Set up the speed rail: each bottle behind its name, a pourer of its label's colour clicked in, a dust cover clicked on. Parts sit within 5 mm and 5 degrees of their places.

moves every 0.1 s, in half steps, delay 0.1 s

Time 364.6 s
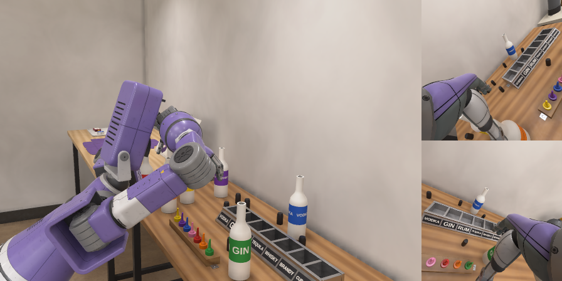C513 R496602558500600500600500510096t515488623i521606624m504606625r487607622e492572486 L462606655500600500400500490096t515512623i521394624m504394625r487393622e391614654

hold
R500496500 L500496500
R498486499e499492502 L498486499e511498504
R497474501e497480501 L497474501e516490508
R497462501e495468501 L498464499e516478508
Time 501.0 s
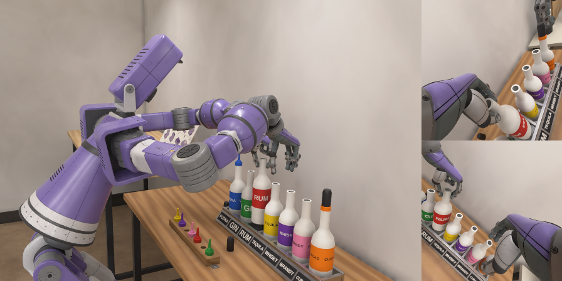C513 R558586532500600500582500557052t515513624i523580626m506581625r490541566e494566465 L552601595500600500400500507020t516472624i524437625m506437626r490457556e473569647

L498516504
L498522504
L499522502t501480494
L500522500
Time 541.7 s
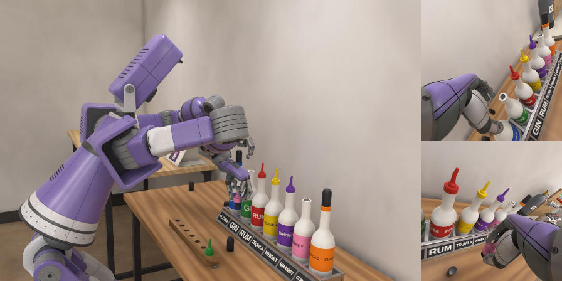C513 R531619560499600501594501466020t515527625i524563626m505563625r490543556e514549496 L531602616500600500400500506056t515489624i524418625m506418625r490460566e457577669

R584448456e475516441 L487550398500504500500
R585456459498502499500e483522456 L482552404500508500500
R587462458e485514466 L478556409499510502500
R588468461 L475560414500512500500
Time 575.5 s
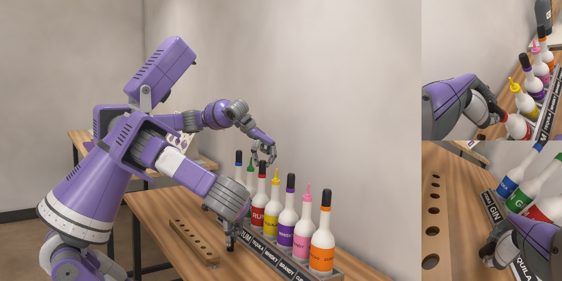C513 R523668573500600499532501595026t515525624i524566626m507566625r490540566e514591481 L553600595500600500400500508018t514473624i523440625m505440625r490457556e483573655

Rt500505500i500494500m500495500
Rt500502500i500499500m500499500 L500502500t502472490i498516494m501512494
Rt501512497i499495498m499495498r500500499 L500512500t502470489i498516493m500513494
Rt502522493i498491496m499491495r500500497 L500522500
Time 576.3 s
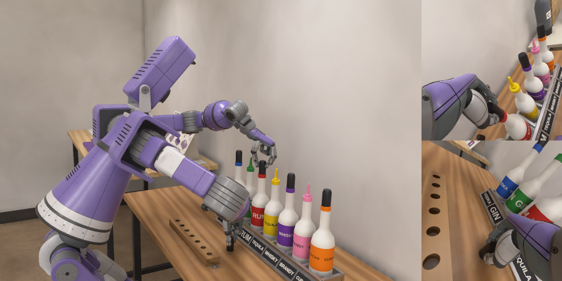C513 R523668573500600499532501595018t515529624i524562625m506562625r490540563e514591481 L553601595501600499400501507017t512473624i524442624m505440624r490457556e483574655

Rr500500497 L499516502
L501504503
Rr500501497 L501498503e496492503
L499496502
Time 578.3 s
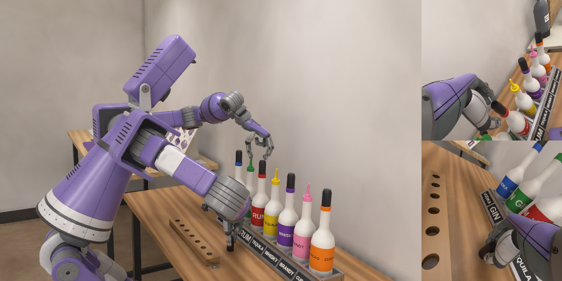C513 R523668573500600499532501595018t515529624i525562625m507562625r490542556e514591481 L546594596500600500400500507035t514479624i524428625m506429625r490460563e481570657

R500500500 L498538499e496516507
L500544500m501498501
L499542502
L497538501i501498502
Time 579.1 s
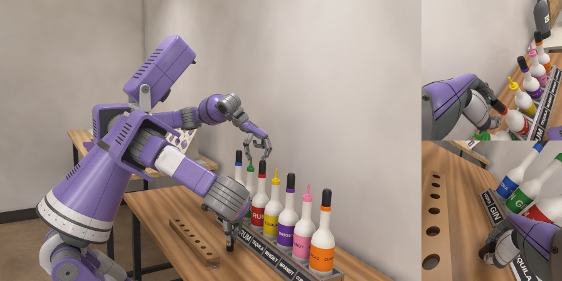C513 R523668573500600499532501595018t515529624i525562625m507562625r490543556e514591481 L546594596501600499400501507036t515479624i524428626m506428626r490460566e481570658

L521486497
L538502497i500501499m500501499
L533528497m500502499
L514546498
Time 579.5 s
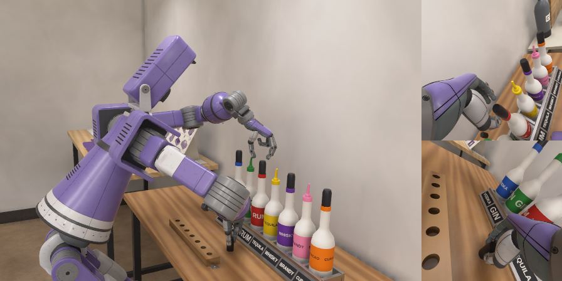C513 R523668573500600499532501595018t515529624i525562625m507562625r490543556e514591481 L551593595500600500400500507036t515479624i524428625m506427626r490460566e482568655

L504536502
Rt505527490m499487495
hold
hold
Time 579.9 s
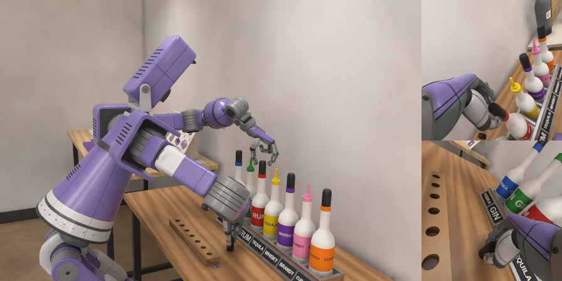C513 R523668573500600499532501595018t516529624i525562625m506562625r490543556e514591481 L552599595500600500400500508035t515479624i524428625m506428626r490460566e483572655

Lt500496500i500504500m500506499
L500502500
Lt500496500m500505500
Lt500496500i500504500m500504500
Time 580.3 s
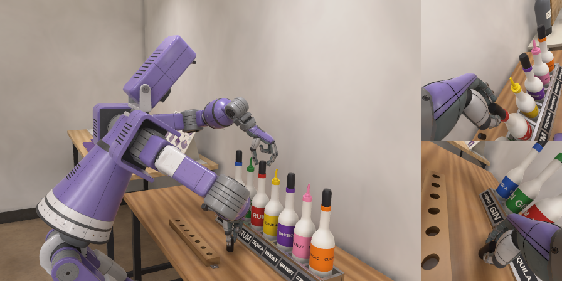C513 R523668573500600499532501595018t516529624i525562625m506561625r490543556e514591481 L552599595500600500400500507028t515475624i524432625m506433625r490460566e483572655

Lm500504500
Lt500499500i500504500m500505500
L500496500t500502500i500504500m500505500
L500494500i500504500m500499500
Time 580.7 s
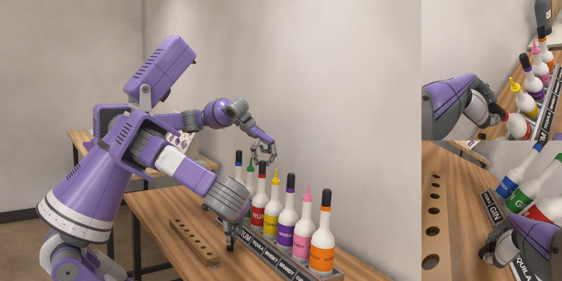C513 R523668573500600499532501595018t516529624i525562625m506561625r490543556e514591481 L552599595500600500400500507022t515474624i524436625m506437626r490460566e483572655

Li500504500
Li499504500
Lt500493499i499502499m500504499
Lt501488498i499503499m500507498r500500497
Rt502527490i496484494 L500498500t501491499i499502499m500506499
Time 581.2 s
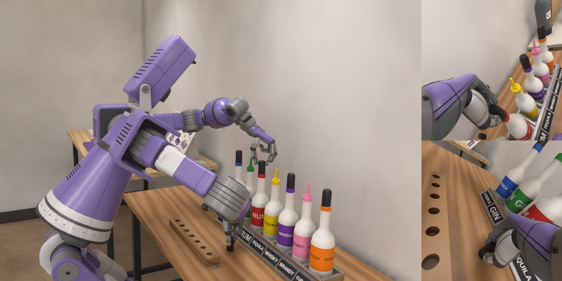C513 R523668573500600499532501595018t516529624i525562625m506561625r490543556e514591481 L552599595500600500400500507023t515475624i524439626m506437625r490460566e483572654

L500494500t501492499i499505499r500500497
L500492500t501491498i499506498m500506498r500500497
Lt501488497m499507497
Lt501486496i499507498r500500497
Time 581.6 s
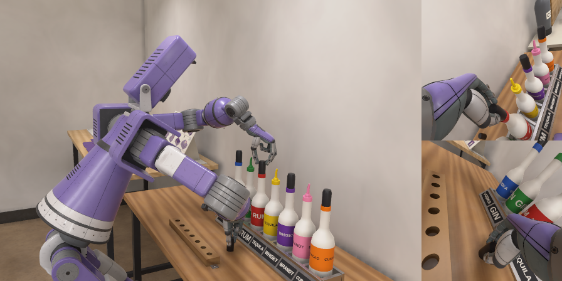C513 R523668573500600499532501595018t516529624i523562625m506561625r490543556e514591481 L552598595499600500400499507020t515474625i524439625m507439626r490460561e483571654

Lt501485496i499507498m499508497r500499497
Lt501484495i499508497m500509496
R500498500 Lt501488497i499506498m500507497
R500490500 L498502499t500496499i499502499m500502499r500501501
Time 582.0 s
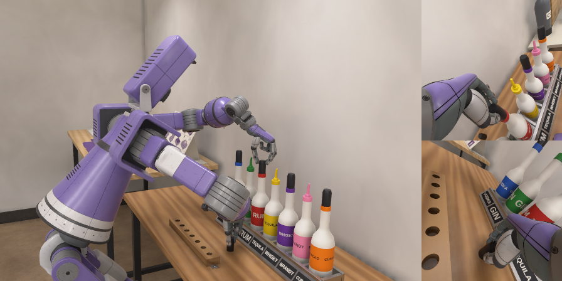C513 R523668573500600499532501595018t516529624i523562625m506561625r490543556e514591481 L552598595500600500400500507019t515473624i524439625m506439625r490459558e483571654

R500480500 L498506499t500501500i500499500m500499500
R500474500 L500506500t500501500i500498500m500498500
R501470498 Lt500502500i500498500m500498500e499494502
R505462494 Lt500502500i500498500m500498500
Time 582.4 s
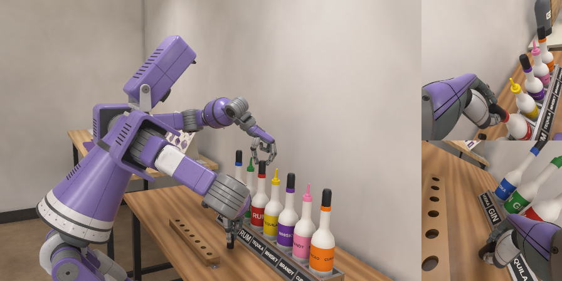C513 R523665573500600499532501595018t516529624i523562625m506561625r490543556e514589480 L552598595500600500400500507022t515475624i524437625m506438626r490460559e483572654

R511454488500504500500t502527490i498485495 L500500500t500505500i500493500m500493500r500500501
R516446481500506500500 L500494500t500509500i500488500m500487500r500500504
R523438473500508500500 L500486500t500512500i500486500m500485500r500500505
R530424463500510500500 L498478499t500508500i500490500r500500505
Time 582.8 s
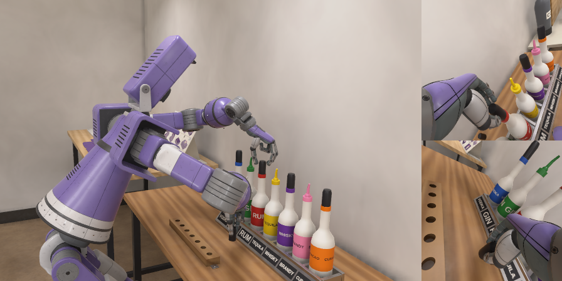C513 R526653570500600500535500594018t515529624i523562626m506562626r490543556e511583475 L552598595500600500400500507039t515481624i524427625m506427626r490460562e483570654

R537412458500512500500 L499478502t500503500
R540406457499514502500 L502480514
R541408458499518502500 L504486531
R545410460500520500500 L506494550500496500500
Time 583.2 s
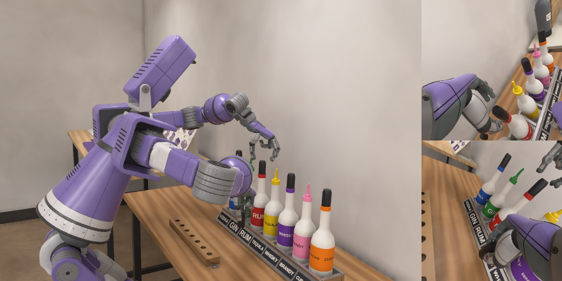C513 R532637562500600500542500591018t515529624i523562626m506562626r490543556e505576469 L552594596500600500400500508052t515487624i524420625m506420626r490460565e483569655

R549410460500522500500 L507500566
R553410462500524500500 L508506585500496500500
R555412463500528500500t501526490m500487494 L507512598
R558414465500530500500 L503518605500498500500e459512553
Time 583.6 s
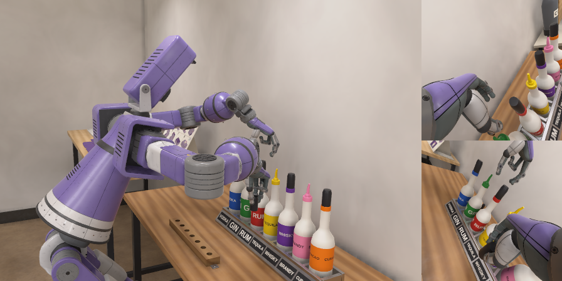C513 R542618554500600500556500583018t515529624i523562626m506562626r490543556e499572465 L554594610500600500400500505052t515487624i524420625m506420626r490460565e478570661

R560418465500528500500 L500524601
R566424466498528499500 L497532599
R573432467498530499500 L494540596500502500500
R581442469500530500500e535492524 L492552590
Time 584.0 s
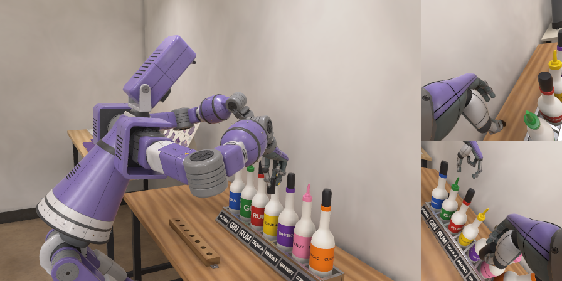C513 R555601546500600500572500569018t513528624i523561625m507562626r490543556e501570467 L554598631500600500400500505052t515486624i524420625m506420626r490460565e470574672

R584452471500528500500t504527490e536488527 L492560581500502500500
R581466474498524499500 L491570572500502500500
R573478479498520499500 L491580563
R556486486498516499500 L489588553
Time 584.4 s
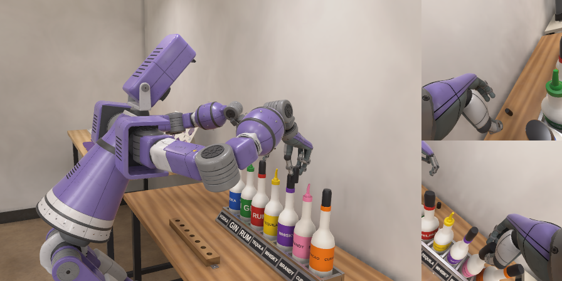C513 R574590540499600500585501552018t513528624i523561625m507562626r490543556e510568474 L552613650500600499400500506052t515486624i524420625m506420626r490460565e459583680

R541490489498512499500 L489594548
R521496495 L489598544
Rt505527491 L489600544
R500500500501500498500 L489598544e477536506
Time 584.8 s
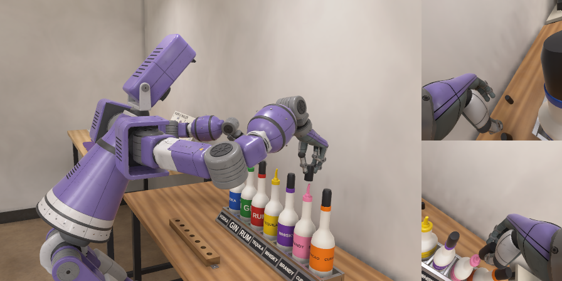C513 R581588538499600499589501546018t513528624i523561625m507562626r490543556e513568476 L550630659500600499400500506052t515486624i524420625m506420626r490460565e454590681

Re496494496 L489594544e487516507
L491584540e485530499
L494564533
L493556523
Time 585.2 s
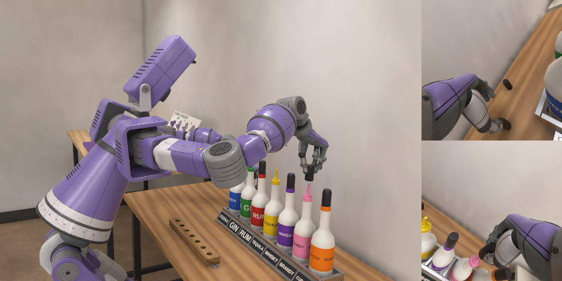C513 R581587538500600500589500546018t514528624i523561625m507562626r490543556e513567476 L548649668500600500400500506052t515486625i524420625m506420626r490460566e450596682

L496534516
L498520508
hold
hold
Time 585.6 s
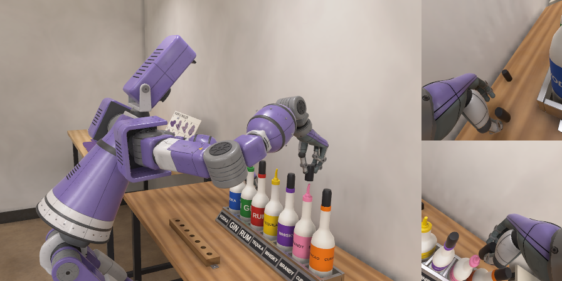C513 R581588538500600500589500546018t514528624i523561625m507562626r490543556e513567476 L547658672500600499400500506052t515486625i524420625m506420626r490460566e449600681

hold
R499508497 L498512499t500494500i500505500m500505500
R497520496 L498526499
R499532497 L501538498t500494500i500505500m500505500
R501540498 L501540498t500496500i500505500m500506500
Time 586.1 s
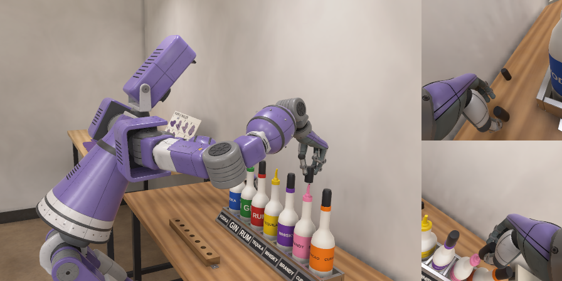C513 R581591537500600500589500546018t514528624i523561625m507562626r490543556e511568475 L547662672500600500400500506043t515482625i524424625m506424626r490460566e450602680

R500544500t505527490i499486495 L500534500t500496500i500505500m500505500
R500538500 L499524502t500496500i500505500m500506500
R500528500 L500512500t500496500i500505500m500506500
R500518500 Lt500495500i500505500m500506500
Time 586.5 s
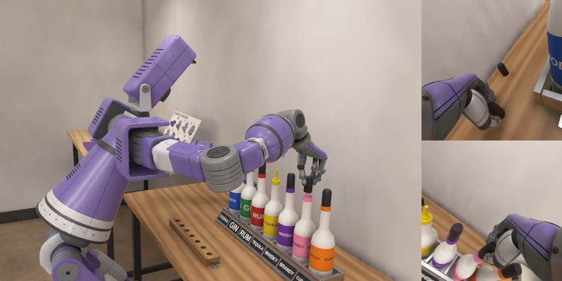C513 R581598537500600500589500546018t515528624i524561625m507562626r490543556e510570473 L547667672500600500400500506033t515478625i524429625m506430626r490460566e450605678

Lt500495500i500505500m500506500
R500502500 Lt500495500i500505500m500506500
Lt500495500i500505500m500506500
Lt500500499i500505500m500500499
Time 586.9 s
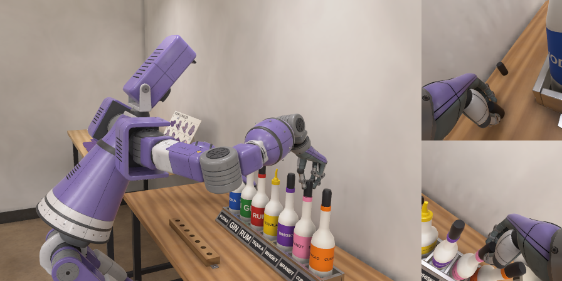C513 R581600537500600500589500546018t515529624i525561625m507562626r490543556e510570473 L547668672500600500400500506022t515473625i524436625m506436626r490460566e450605678

R500502500t505529489i496485494m498486493 Lt500494498i499502499m500504498
R500510500t505530488m498485492 Lt501483495i499506498m500508496r500499498
R500520500t505531488i497484494 Lt502477493i498508497m500511496r500500497
R498526499 Lt502479494r500500497
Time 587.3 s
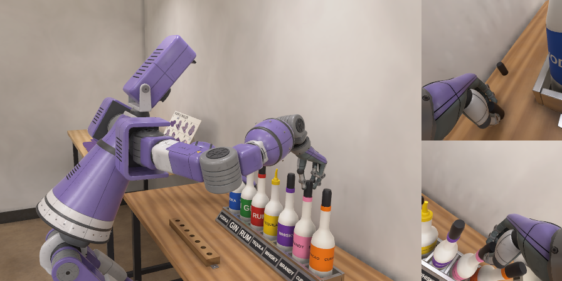C513 R581601537500600500589500546017t515528624i523561625m505561625r490543556e510570473 L547668672500600500400500506020t515472624i524438625m506438625r490460565e450605678

R501530498 Li498509497r500500497
R501530498t503531488i497485494m500486494 Lr500500497
Li499509497r500500497
R500502500
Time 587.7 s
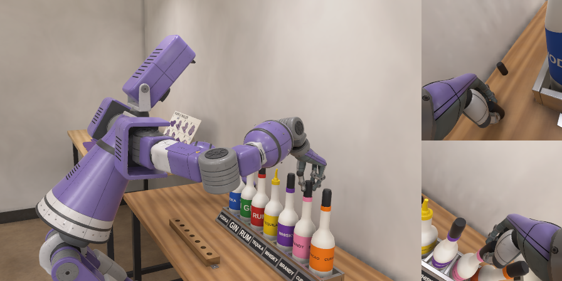C513 R581603537500600500589500546017t517529624i525561625m505560624r490543556e509571473 L546668672500600500400500506019t515471624i523438625m506438626r490460561e450605678

R500486500 Lr500499497
R500482500
R500482500
Lr500499499
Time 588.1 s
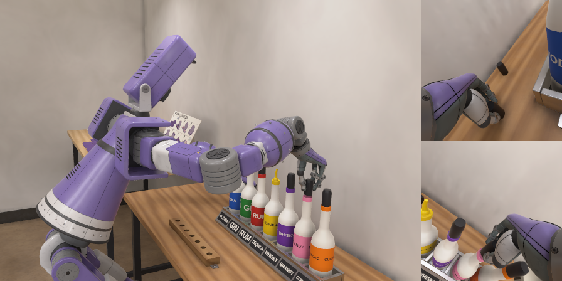C513 R581601537500600500589500546017t516529624i524561625m505561625r490543556e510570473 L547668672500600500400500506018t515471624i524438625m506438626r490459557e450605678

R500496500
hold
Lr500499499
Rt501524492i498489496m500489495
R500504500t500508498i499496499m500496499
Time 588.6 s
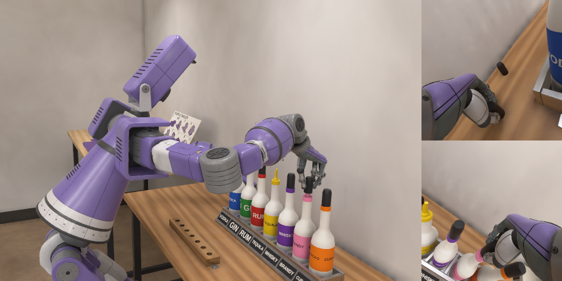C513 R581600537500600500589500546017t516529624i524561625m505561625r490543556e510570473 L547668672500600500400500506018t515471624i524438625m506438626r490458556e450605678

R500508500t500499500i500501500m500501500
Rt500499500i500501500m500501500
Rt500499500i500502500m500502500
R500498500t500498500i500502500m500502500
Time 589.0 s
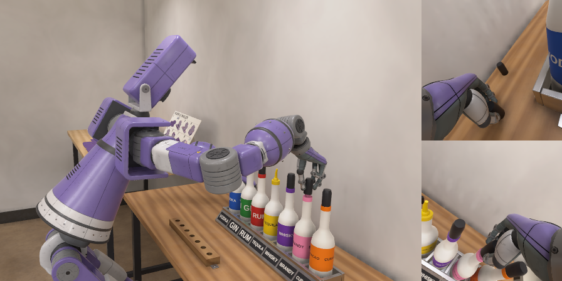C513 R581601537500600500589500546021t516526625i525563625m504563625r490543556e510571473 L547668672500600500400500506018t515471624i524438625m506438626r490457556e450605678

R500490500t500495500i500506500m500506500r500499502
R498464499t500494500i499508500m501508500r500499505
R495444497t500497500r500499505
R476458490t499499500m501504500r500499506
